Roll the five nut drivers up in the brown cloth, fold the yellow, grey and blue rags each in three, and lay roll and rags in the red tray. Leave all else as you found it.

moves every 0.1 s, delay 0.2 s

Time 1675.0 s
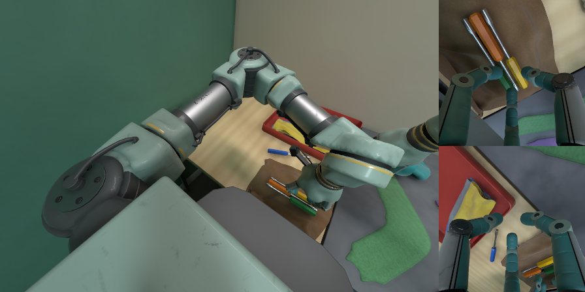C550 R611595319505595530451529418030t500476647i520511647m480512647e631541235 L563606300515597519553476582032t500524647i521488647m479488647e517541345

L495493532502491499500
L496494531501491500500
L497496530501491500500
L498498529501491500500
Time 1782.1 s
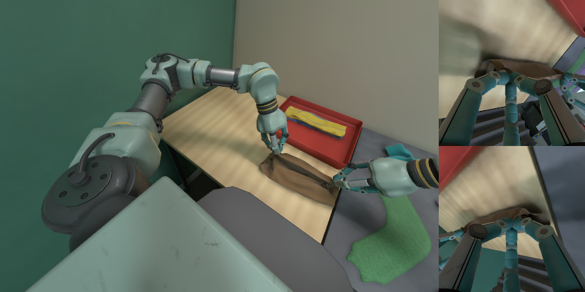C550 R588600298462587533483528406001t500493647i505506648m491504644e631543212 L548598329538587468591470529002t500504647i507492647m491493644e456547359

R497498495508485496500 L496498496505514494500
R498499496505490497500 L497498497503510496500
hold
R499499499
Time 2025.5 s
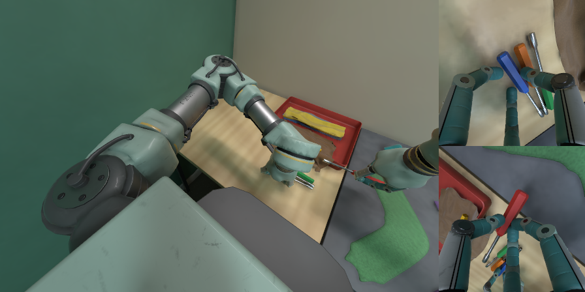C550 R605598304515596525444530423007t500480646i506505646m494505646e630539227 L551617319521593531552462577030t500523646i519489646m480488646e498548356

Lm499500501
L499499500
Lt500496500i497501501m502501501
L499499500498500501500t500495500i496502500m503502500
L499499500497500501500i496502500m504502500
L499500500496500502500t500500501i495503500m504503500
L499499500496500502500t500501500m504502500
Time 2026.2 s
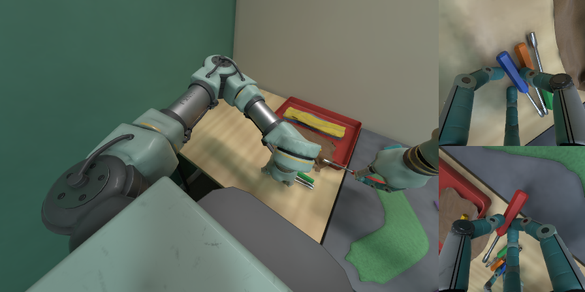C550 R605598304515596525444530423007t500480646i506505646m494505646e630539227 L551617319521593531552463577025t500520647i518490647m482490647e498548356

L499499500496500503500i495503500m504503500
L499499500496500503500i495503499m505503500
Li494503500m505503500
Li495503500m505503500
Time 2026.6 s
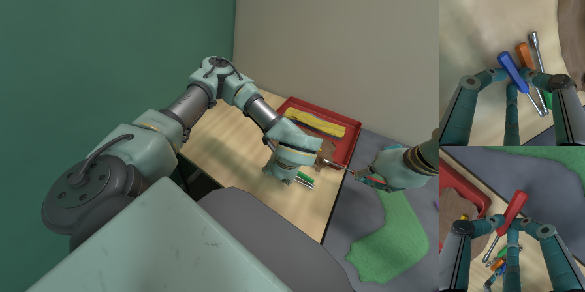C550 R605598304515596525444530423007t500480646i506505646m494505646e630539227 L551617319518595526553468579020t500521647i514492647m486492647e496549357

Li495504499m506503499
Li494504499m506504499
Li494504499m506504499
Lt500496499i496503498m503503498
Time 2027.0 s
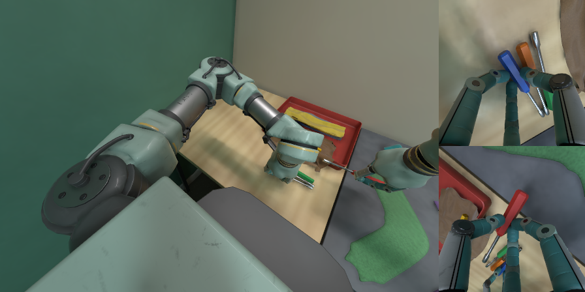C550 R605598304515596525444530423007t500480646i506505646m494505646e630539227 L551617319516596524553471579014t500522647i510494648m490494648e496549357

Lt500490496i491506493m509506493
Lt500485494i485509489m514509489
Lt500485493i484510488m515509489
Li485510489
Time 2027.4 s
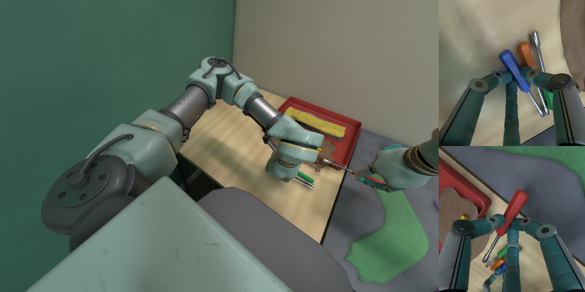C550 R605598304515596525444530423007t500480646i506505646m494505646e630539227 L551617319516596524553471579009t500522647i506496647m494496647e496549357

L499496499
L498492499
L498488499
L497486500
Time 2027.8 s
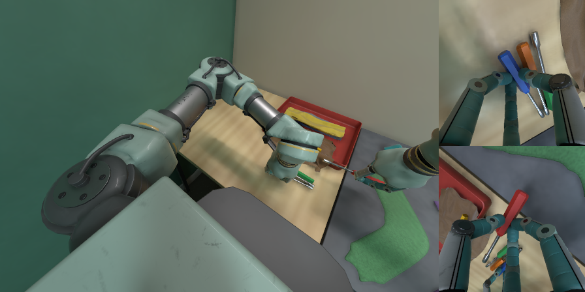C550 R605598304515596525444529423007t500480646i506505646m494505646e630539227 L551617319516596524553471579007t500520646i506495646m494495646e496549357

L497485502
L497484505499500500500
L498484512498501501500
L499483519498501501500
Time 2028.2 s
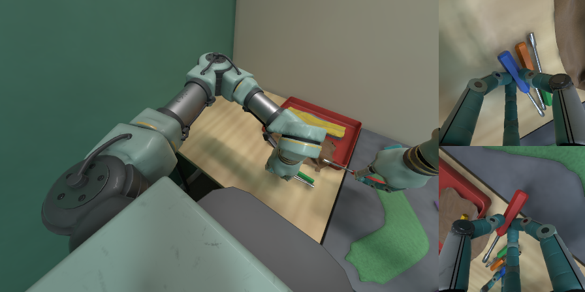C550 R605598304515596525444530423007t500480646i506505646m494505646e630539227 L550613319516596524553471579007t500519646i506495646m494495646e495546357

L499482524497501502500
L500482524497502502500
L502484525497502502500
L505486526497501502500
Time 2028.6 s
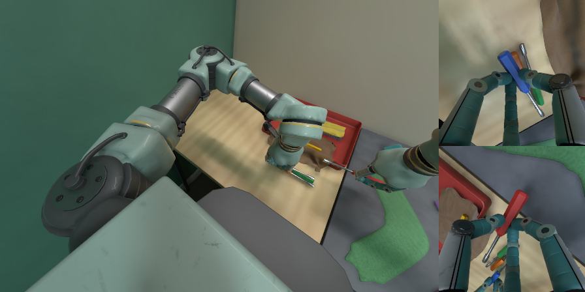C550 R605598304515596525444530423007t500480646i506505646m494505646e630539227 L550607325515596522555474579007t500519646i506495646m494495646e489543359

L511490527496501502500
L516494527496501503500
L519497528496501503500
L520498528496501503500
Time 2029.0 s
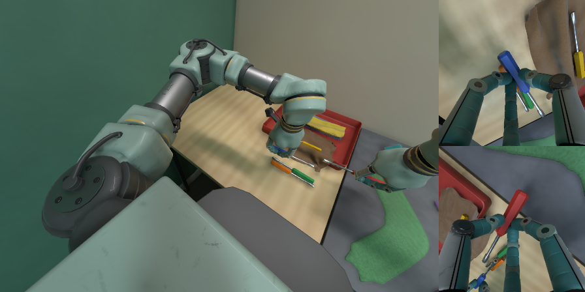C551 R609597301515596526445530422007t500480646i506505646m494505646e634538225 L556602332512598517556479580007t500519646i506495646m494495646e488539357

L521497528496501503500
L521498527496501503500
L520497527496501503500
L520498528496501503500
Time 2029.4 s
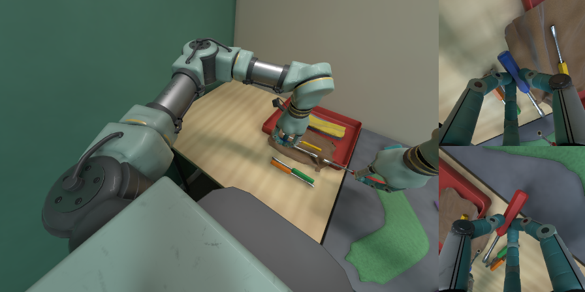C551 R609597301515596525445529422007t500480646i506505646m494505646e634538225 L563601342508599511558486580007t500519646i505495646m494495646e490539356

L520497527496501503500
L520498526496501502500
L518499521497500502500
L517503516497500503500
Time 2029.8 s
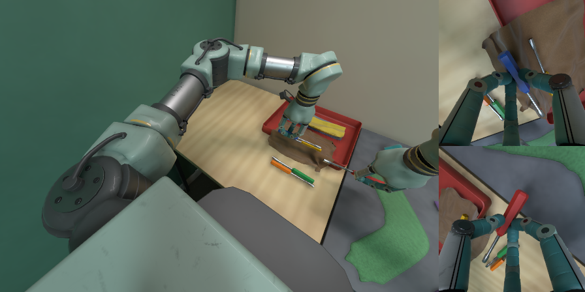C551 R609597301515596525445530422007t500480646i506505646m494505646e634538225 L570601352504600505560493580007t500519646i505495646m494495646e498539353

L517505511496500503500
L517506508496500504500
L516507507496500503500
L515509506497500503500
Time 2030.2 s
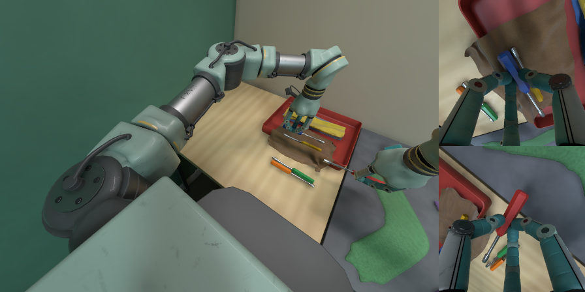C551 R609597301515596525445530422007t500480646i506505646m494505646e634538224 L577602359500600500560500580007t500519646i505495646m494495646e507540349

L510510505498500502500
L505510502499500501500
L500510500
L498510499
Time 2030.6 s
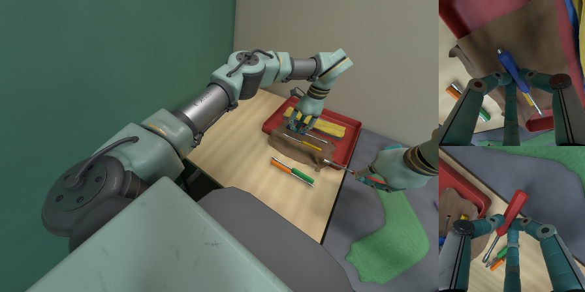C550 R605598303515596525444530423007t500480646i506505646m494505646e629539227 L580606364496600495560506579007t500519646i505495646m494495646e514543345

L498510499
L498510499
L497510498
L497508497
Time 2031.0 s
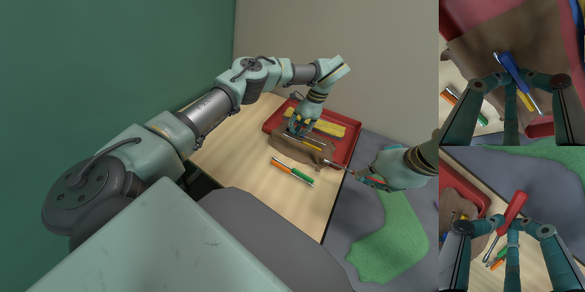C550 R605598303515596525444530423007t500480646i506505646m494505646e629539227 L580610364496600495560507579007t500519646i505495646m494495646e515546345

L496505497
L496502496
L495501495
L495500495
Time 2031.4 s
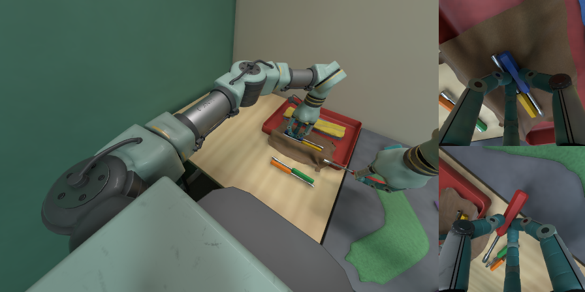C550 R605598303515596525444529423007t500480646i506505646m494505646e629539227 L580614363496600495560506579007t500519646i505495646m494495646e514548345

hold
hold
hold
hold
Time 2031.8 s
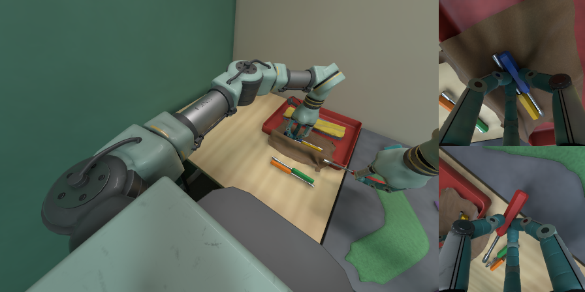C550 R605598303515596525444530423007t500480646i506505646m494505646e629539227 L579614362496600495560506579007t500519646i505495646m494495646e513548347

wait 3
L498499499
hold
hold
Lt500489496i488509491m512509491
Lt500493498i497504496m503504496
Lt500499500i508498499m492498499
Lt500500501i512496500m489496500
L498498499i512496501m488496501
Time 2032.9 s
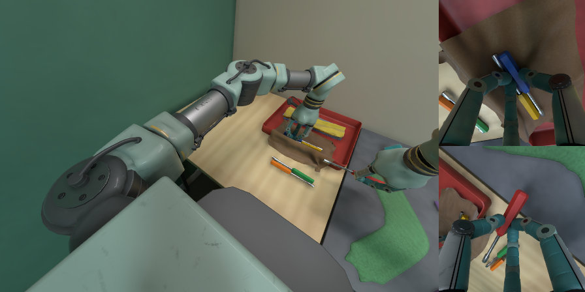C550 R605598303515596525444530423007t500480646i506505646m494505646e629539227 L579614362496600495560506579009t500520646i506494646m494494646e513548347

Li510497501m490497502
Li504499501
Li500500501m498499501
Li498500500
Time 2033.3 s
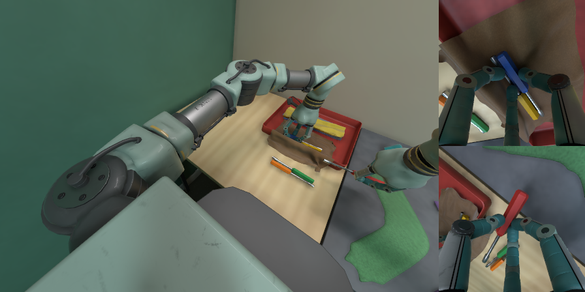C550 R605598303515596525444530423007t500480646i506505646m494505646e629539227 L579614362496600495560506579025t500520647i518490646m482490646e513548347

hold
Lm501500500
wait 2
L498495499t500504499i503499500m498498500
L498490499m497498500
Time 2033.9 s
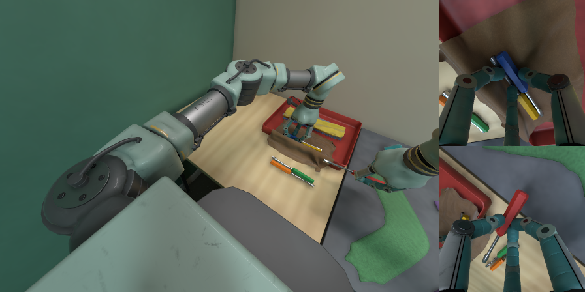C550 R605598303515596525444530423007t500480646i506505646m494505646e629539227 L579614362496600495560506579025t500520647i517490647m482490647e513548347

L498485499
L499483499t500501500m499499500
R499499500 L499483499
L498483499
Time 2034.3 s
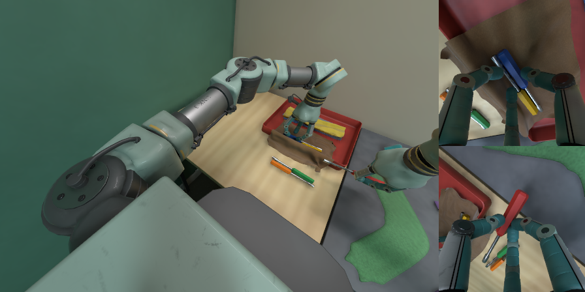C550 R605598303515596525444529423007t500480646i506505646m494505646e629539227 L579611362496600495560506579031t500524646i520489647m479488647e512546347

R500499501 L497483498
R500498502 L495484497m500501500
R500498505499500500500 L492486492502500499500
R500498509 L488489486504500497500
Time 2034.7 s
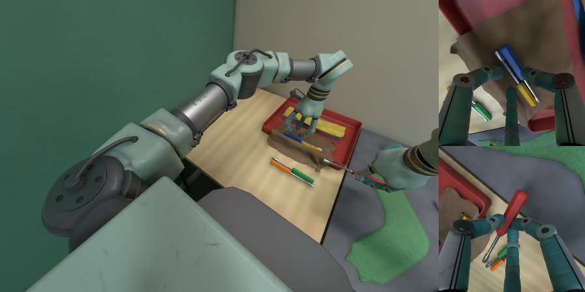C550 R605598304515596525444530423007t500480646i506505646m494505646e629539227 L578605362496600495560506579031t500523646i520489647m479488647e512543347

R500499513499501501500 L483492479506500495500
R500499515499501501500 L479495475507501494500
R501499517498501501500 L477496472507501494500
R502499517 L476497472507501494500e473503513
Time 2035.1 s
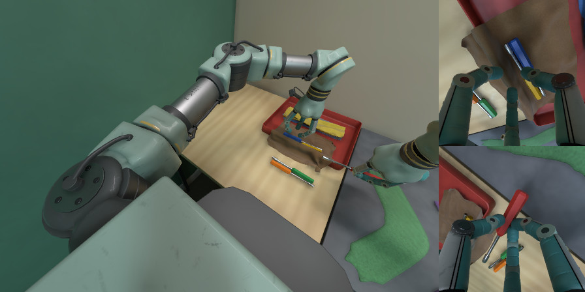C550 R606598307515596524443528422007t500480646i506505646m494505646e629538229 L574602357500600501561500580031t500523646i520489647m479489647e505539351

R501500517499501501500 L477497471507501494500
R501500517499502501500 L477498472507501494500
R501499519499502501500 L478498472507501494500
R500499520498502501500 L479499473506501495500
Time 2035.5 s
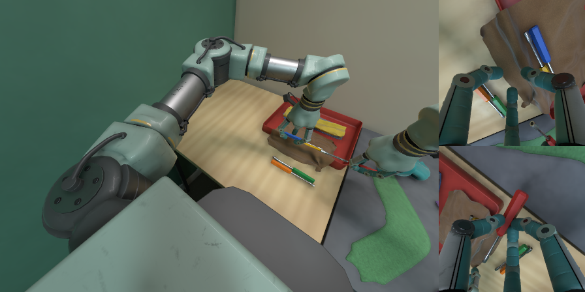C550 R605594308513597522442526422007t500480646i506505646m494505646e625535230 L564598342508599510561487578031t500523646i520489647m479489647e492535351

R498500523 L482501474505501496500
R495500526498501501500 L486501476503501497500
R495501528498501500500 L488502477503501498500
R494501528498502501500 L489502477502501498500
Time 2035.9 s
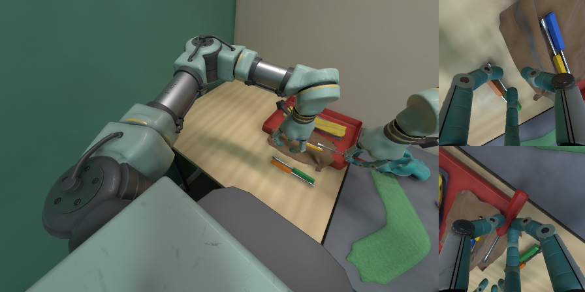C550 R605594316512597519440523423007t500480646i506505646m494505646e622535237 L558597333514597518561477576031t500523646i520489647m479489647e486535353

R494501528498502501500 L488502477502501498500
R494501528498502501500 L488502477502501498500
R495500528498502501500 L488502477503501499500
R495500527498502501500 L490503478503501499500
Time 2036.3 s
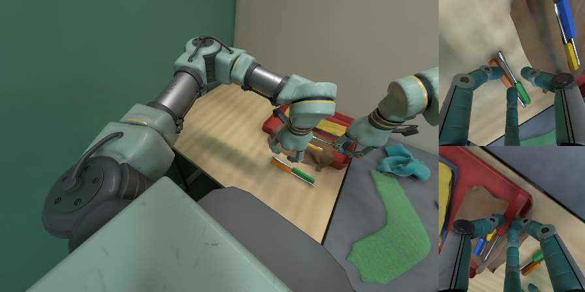C550 R603595326511598516438520424007t500480646i506505646m494505646e616535247 L554598325517596520561473575031t500523646i520489647m479489647e486535353

R494501524498502501500 L492503481502501499500
R493501522 L494503485501500498500
R492501518499501500500 L496503489
R492501515 L499503493
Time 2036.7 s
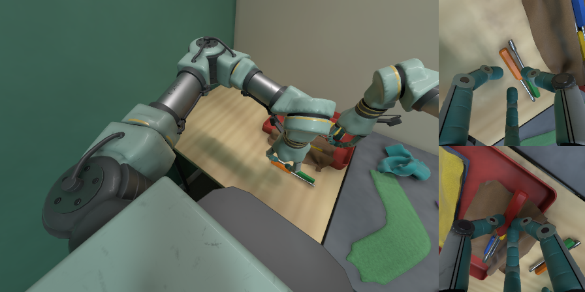C550 R601596336510599512436516425007t500480646i506505646m494505646e608536258 L551600318519595523561470573031t500523646i520489647m479489647e489535352

R492502512 L501503496
R491503511500500500500 L502504498
R491503511 L502504499
R490503511499500500500 L502504499
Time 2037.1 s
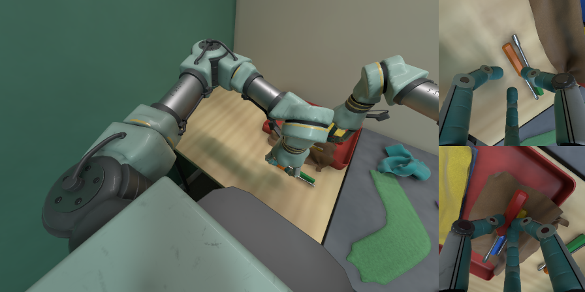C550 R599597342510599512436515425007t500480646i506505646m494505646e602537264 L550601315520595523561469573031t500523646i520489647m479489647e490536351

R490503511 L503504499501501500500
R491503510 L503505499
R492504508499501500500 L502505499
R494505506 L501504499
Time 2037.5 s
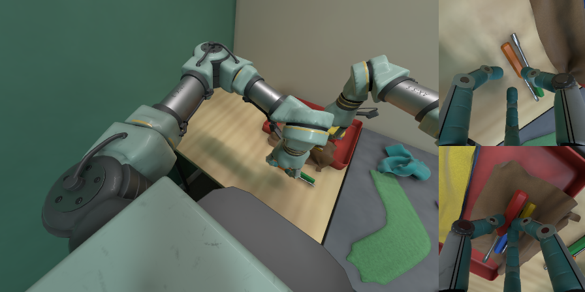C550 R595599347510599510436514425007t500480646i506505646m494505646e596538269 L551603315520595524561469573031t500523646i520489647m479489647e491538351

R495506504 L501504499
R496507503500500500500 L501504500
R497508501 L501504500
R498507501499500501500 L501503500
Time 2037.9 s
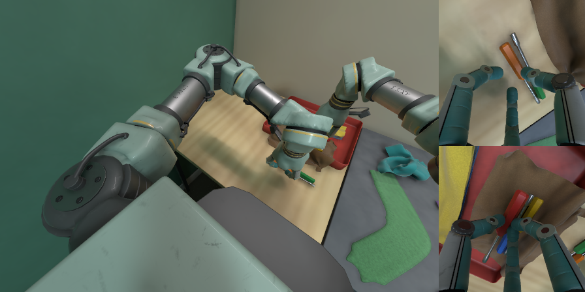C550 R593601349510599509435513425007t500480646i506505646m494505646e592540273 L552605316520595524561469573031t500523646i520489647m479489647e492539351

R498504500
R499501499
hold
hold
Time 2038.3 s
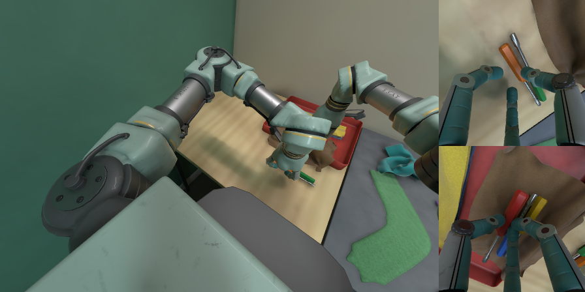C550 R593604350509599508435512425007t500480646i506505646m494505646e589542274 L552607316520595524561469573031t500523646i520489647m479489647e492540351

hold
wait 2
R500498497 L501499499
hold
R501498497
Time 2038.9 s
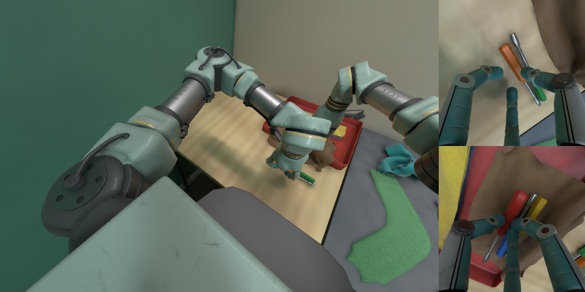C550 R593604350509599508435512425007t500480646i506505646m494505646e589542274 L552607316520595524561469573031t500523646i520489647m479489647e492540351

hold
hold
hold
R499501497 L500499499
R499503497500499500500 L501501500
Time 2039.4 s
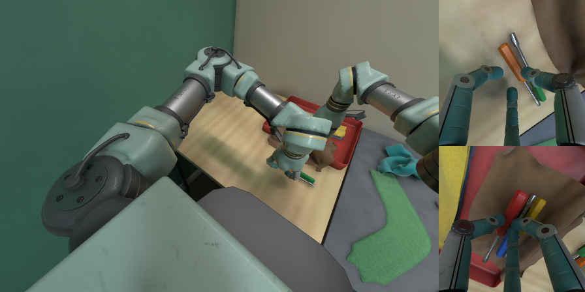C550 R593604350509599508435512425007t500480646i506505646m494505646e590542274 L553607316520595524561469573031t500523646i520489647m479489647e492540351

R499506497499499500500 L501502500
R499506497499499501500 L501503500
R498507497 L501503500499500500500
R499507497499499501500 L501503501
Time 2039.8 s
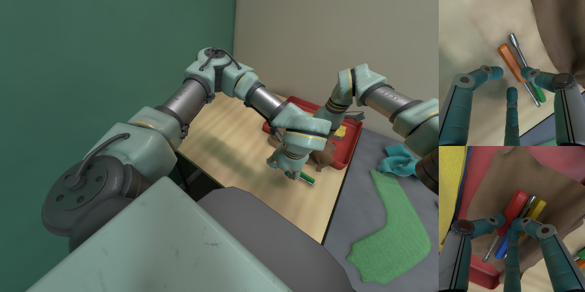C550 R593606349509599508436512424007t500480646i506505646m494505646e590543274 L553608316520595524561469573031t500523646i520489647m479489647e493541351

R499507497 L501503501
R499507497499499501500 L501503501
R499504497499500501500 L501504501
R499502496498500501500 L501504500
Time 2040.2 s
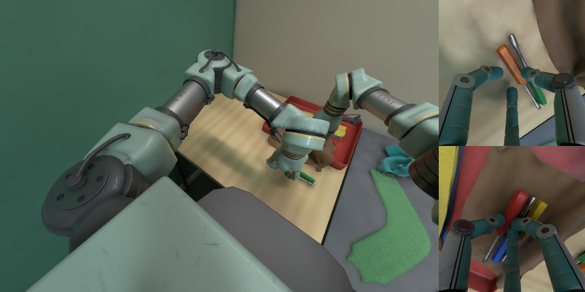C550 R593609349508600506436510424007t500480646i506505646m494505646e590544274 L553609317520595523561470573031t500523646i520489647m479489647e492542351

L501504500500500501500
R498499496499500501500 L501503500
R498499496499500501500t500509497i490493493m510492493 L501503500
R498499496499501502500t500505498i495496496m505495496 L500503500
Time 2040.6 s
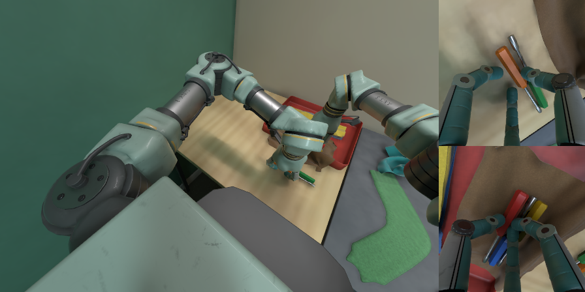C550 R592610348506600504436507423007t500480646i506505646m494505646e589545275 L554611317520595523561470573031t500523646i520489647m479489647e492543351

R498499496498501502500 L500503500
R497499496497502502500
R496499495497502502500
R496499495497502502500
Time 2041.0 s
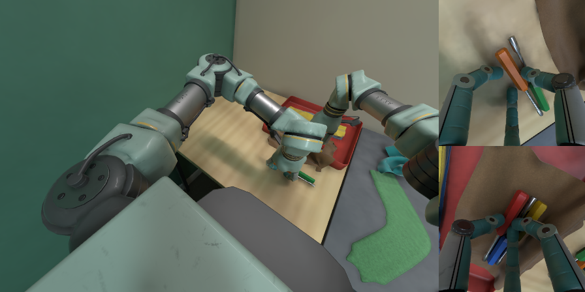C550 R592610348504600502435505424008t500479646i506505646m494505646e588546275 L554613318519595523562470573031t500523646i520489647m479489647e492544351

R497499495497502502500
R497499496497502502500
R498498496
hold
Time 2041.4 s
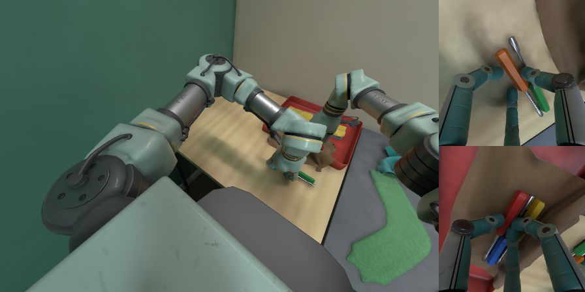C550 R591610347502600498433500426008t500479646i506505646m494505646e586546277 L554613318519595523562470573031t500523646i520489647m479489647e492544351

hold
hold
hold
hold
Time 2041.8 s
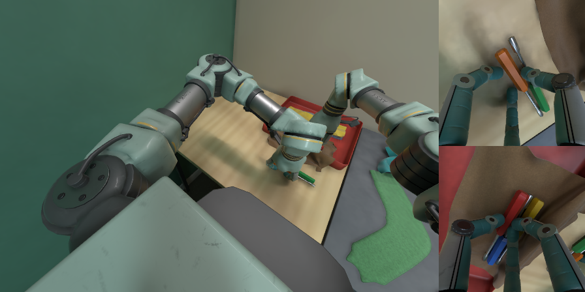C550 R590610346501600497433498426008t500479646i506505646m494505646e585546277 L554613318519595523562470573031t500523646i520489647m479489647e492544351

hold
Lt500495500i495502500m505502500
hold
Li495502500m505502500
Lt500498500i495503500m505503500
Lt500501500i495503500m505503500
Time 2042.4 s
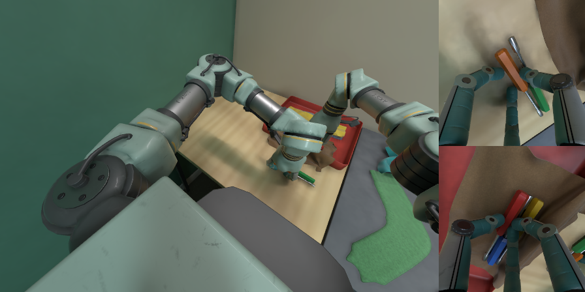C550 R591610346501600497433498426008t500479646i506505646m494505646e585546277 L554613318519595523562470573025t500520646i517490647m482490647e492544351

Li495504500m505503500
Li495504499m505504499
Li495504499m505504499
Li494504499m505504499
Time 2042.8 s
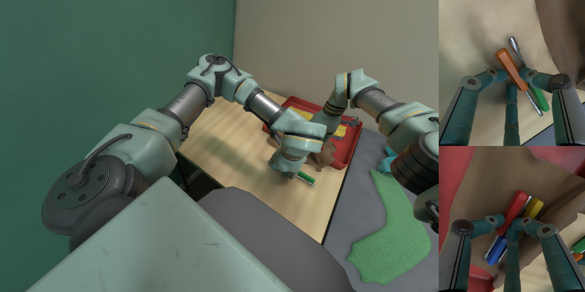C550 R591610346501600497433498426008t500479646i506505646m494505646e585546277 L554613318519595523562470573019t500521647i513492647m487492647e492544351

Lm505503500
Li495503500m505503500
Lm505503500
Lt500494498i494504496m506504496
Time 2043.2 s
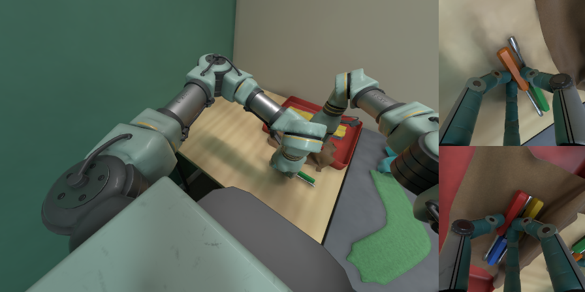C550 R591610346501600497433498426008t500479646i506505646m494505646e585546277 L554613318519595523562470573012t500522647i508495647m491495647e492544351

Lt500489495i488507491m512507491
Lt500485493i484510487m516510487
hold
Li484510489m515510489
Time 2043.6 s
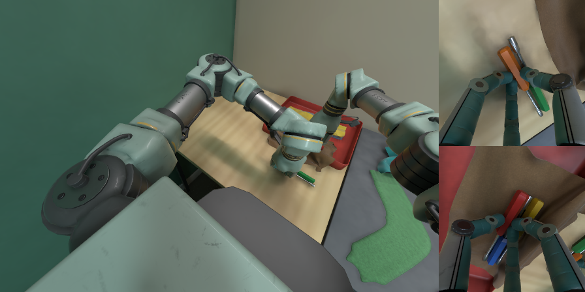C550 R591610346501600497433498426008t500479646i506505646m494505646e585546278 L554613318519595523562470573008t500521647i506496647m494496647e492544351

Lt500487495
hold
hold
hold
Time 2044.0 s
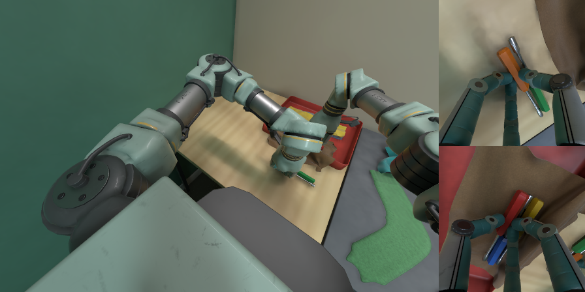C550 R591610346501600497433498426008t500479646i506505646m494505646e585546277 L554613318519595523562470573007t500519646i506495647m494495646e492544351

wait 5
R499499497
hold
hold
hold
Rt500506498i496496497m504496497 L500498498
